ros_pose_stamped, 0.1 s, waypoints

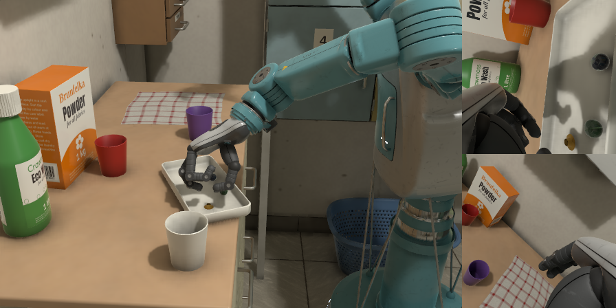R 458 35 348, 0 0 -100, 100 0 0, 96, tips 15 -12 123, 21 106 124, 4 106 125. L 558 438 36, 3 54 -84, -100 0 -4, 8, tips 18 -31 107, 18 -63 107, 6 -43 75. Camera 474 1185 474, 5 -90 -43, -100 -6 1
right_pose: {position: {x: 0.4575, y: 0.0354, z: 0.3482}, orientation: {x: -0.708, y: -0.707, z: 0.000, w: 0.000}}
right_gripper: {position: 0.0960}
right_thumb: {thumb_x: 0.0150, thumb_y: -0.0120, thumb_z: 0.1231}
right_index: {index_x: 0.0212, index_y: 0.1056, index_z: 0.1243}
right_middle: {middle_x: 0.0040, middle_y: 0.1063, middle_z: 0.1253}
left_pose: {position: {x: 0.5579, y: 0.4384, z: 0.0358}, orientation: {x: -0.681, y: 0.675, z: 0.188, w: 0.213}}
left_gripper: {position: 0.0075}
left_thumb: {thumb_x: 0.0177, thumb_y: -0.0307, thumb_z: 0.1065}
left_index: {index_x: 0.0180, index_y: -0.0632, index_z: 0.1075}
left_middle: {middle_x: 0.0064, middle_y: -0.0432, middle_z: 0.0747}

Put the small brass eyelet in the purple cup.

right_pose: {position: {x: 0.4575, y: 0.0355, z: 0.3482}, orientation: {x: -0.708, y: -0.707, z: 0.000, w: 0.000}}
left_pose: {position: {x: 0.5579, y: 0.4385, z: 0.0329}, orientation: {x: -0.681, y: 0.675, z: 0.188, w: 0.213}}
left_gripper: {position: 0.0077}
left_thumb: {thumb_x: 0.0177, thumb_y: -0.0309, thumb_z: 0.1065}
left_index: {index_x: 0.0180, index_y: -0.0637, index_z: 0.1076}
left_middle: {middle_x: 0.0063, middle_y: -0.0432, middle_z: 0.0746}
